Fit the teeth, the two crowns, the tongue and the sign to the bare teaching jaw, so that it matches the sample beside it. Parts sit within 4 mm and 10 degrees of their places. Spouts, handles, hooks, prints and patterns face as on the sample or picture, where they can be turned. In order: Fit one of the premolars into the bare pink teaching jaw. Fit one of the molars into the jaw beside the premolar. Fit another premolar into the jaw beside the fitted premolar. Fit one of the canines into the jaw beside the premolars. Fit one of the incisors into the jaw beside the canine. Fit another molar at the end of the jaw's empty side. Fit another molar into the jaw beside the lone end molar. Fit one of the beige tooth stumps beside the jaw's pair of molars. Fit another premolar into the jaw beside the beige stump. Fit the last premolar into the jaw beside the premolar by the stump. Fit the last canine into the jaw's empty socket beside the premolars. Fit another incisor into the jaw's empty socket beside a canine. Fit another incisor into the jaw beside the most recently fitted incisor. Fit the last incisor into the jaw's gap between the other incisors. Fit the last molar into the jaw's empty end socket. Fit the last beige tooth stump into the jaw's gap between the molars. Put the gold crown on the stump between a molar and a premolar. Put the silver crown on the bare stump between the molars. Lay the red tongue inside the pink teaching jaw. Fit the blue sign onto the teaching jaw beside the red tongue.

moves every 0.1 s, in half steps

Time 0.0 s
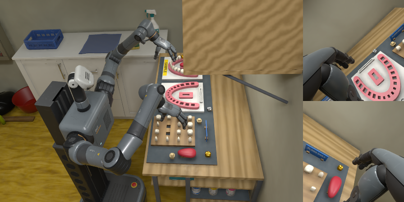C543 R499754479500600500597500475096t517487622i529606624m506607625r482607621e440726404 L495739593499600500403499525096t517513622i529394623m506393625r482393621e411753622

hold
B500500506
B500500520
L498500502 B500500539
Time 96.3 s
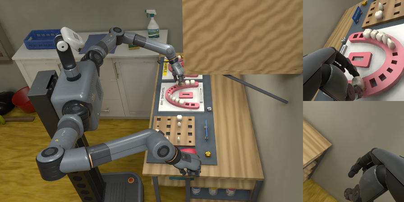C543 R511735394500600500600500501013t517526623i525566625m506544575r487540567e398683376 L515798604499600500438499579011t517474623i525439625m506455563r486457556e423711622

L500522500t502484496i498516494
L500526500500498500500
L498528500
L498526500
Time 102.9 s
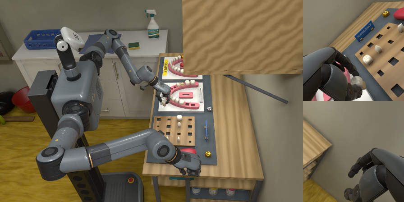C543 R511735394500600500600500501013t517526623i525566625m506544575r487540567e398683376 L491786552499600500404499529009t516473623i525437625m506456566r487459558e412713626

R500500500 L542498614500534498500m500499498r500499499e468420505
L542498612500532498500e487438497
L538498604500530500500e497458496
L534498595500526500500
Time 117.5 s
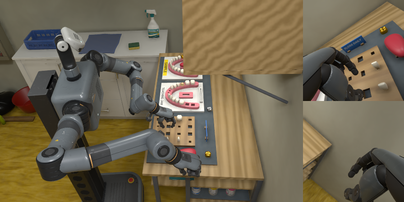C543 R511735394500600500600500501013t517526623i525566625m506544575r487540567e397683376 L491791500501600500401501484018t517478623i526430624m506456575r487460567e446753585

L491532449500490500500
L495528477
L499522494
L500512502
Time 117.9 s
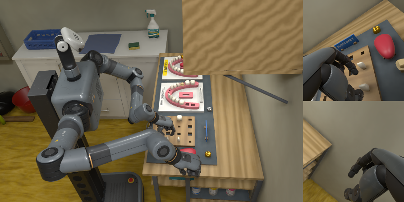C543 R511735394500600500600500501013t517526623i525566625m506544575r487540567e397683376 L490797493501600500402501479018t517478623i526430624m506456575r487460567e447756577

hold
hold
L498516500
L498532500t500496500i500503500
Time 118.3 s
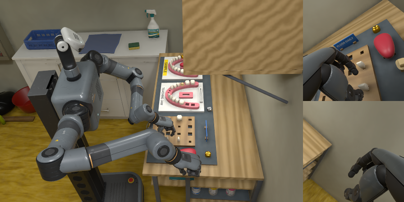C543 R511735394500600500600500501013t517526623i525566625m506544575r487540567e397683376 L490799493501600500402501479018t517478623i526430624m506456575r487460567e446757577

L498536502
L498532500i500503500
R500500500 L500522500t500497500i500503500
L500510500t500497500i500503500
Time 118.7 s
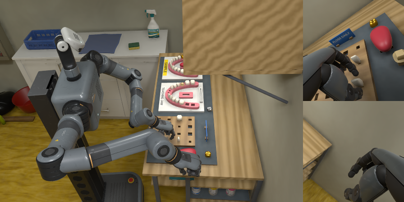C543 R511735395500600500600500501013t517526623i525566625m506544575r487540567e398683376 L490805493500600500402501479013t517474623i525433624m506456575r487460567e444759577

Li500503500
Lt500497500i500503500
Lt500497500i500503500
L500496500i500503500
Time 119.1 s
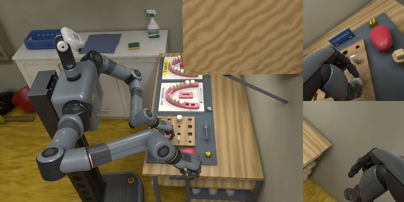C543 R511735394500600500600500501013t517526623i525566625m506544575r487540567e398683376 L490806493501600500402501479008t517471623i525436625m506456575r487460567e444759577

L500486500t500497500i500504500
L500470500t500497500e509488502
L500444508i500504500e514480509
L501424522500502500500t500497500i500504500
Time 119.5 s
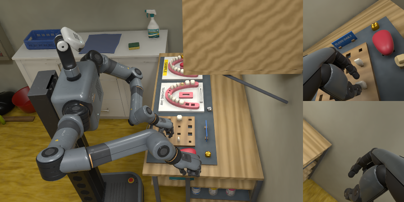C543 R511735394500600500600500501013t517526623i525566625m506544575r487540567e398683376 L490799494501600500402501479002t517467623i525441625m506456575r487460567e446756578

L504426558500508502500t500497500i500504500
L510440594500514500500t500497500i500504500
L511466618500516500500t500497500i500504500e453452618
L510490627500516500500t500497500i500504500e436442622
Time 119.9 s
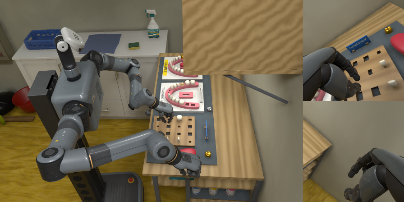C543 R511735394500600500600500501013t517526623i525566625m506544575r487540567e397683376 L492786512501600500401501488000t517464623i524446625m506456575r487460567e441748597

L513498628500518500500t500497500i500504500e422432613
L512500626502518500500t500497500e415420602
L510500627502518500500t500497500e414406586
L512500626500518500500t500496500e414398569
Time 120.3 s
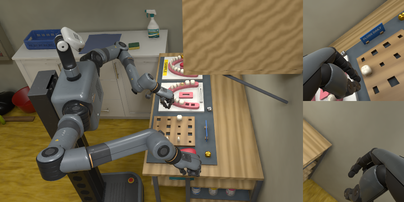C543 R511735394500600500600500501013t517526623i525566625m506544575r487540567e398683376 L494786540501600500400501502000t517461623i524448625m506456575r487460567e422731619

L512500626500516500500t500499500e421390551
L513500628500516500500t500496499i499506498m500500499r500500499
L513498628500518500500m500500497r500500497
L512500626500518500500
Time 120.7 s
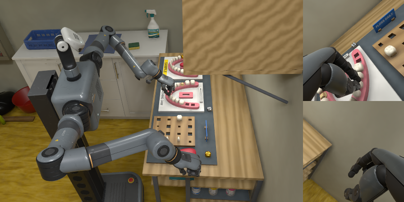C543 R511735395500600500600500501013t517526623i525566625m506544575r487540567e398683376 L497786568500600500401500516000t516461624i524450625m506456573r487460566e407707627

L513502622500516500500m500500497r500500497
L511510610500514500500m500500497r500500497
L509526582500510500500r500499498
L507538554500506500500
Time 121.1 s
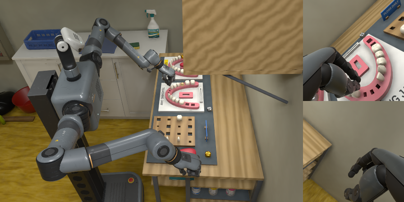C543 R511735394500600500600500501013t517526623i525566625m506544575r487540567e397683376 L499789592500600500403500526000t516461624i524450625m506456570r487459562e402697627

L503536526500504500500
L499528506
L498514498
L500504498t501497499i500503499
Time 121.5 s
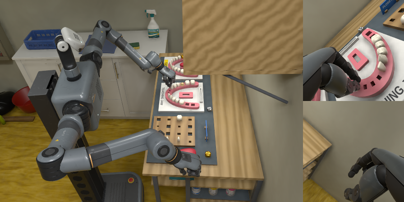C543 R511735394500600500600500501013t517526623i525566625m506544575r487540567e397683376 L499795595500600499404500528000t516461624i524450625m506456569r487459562e403701627

hold
hold
hold
hold
L498488492t501499499i500501499
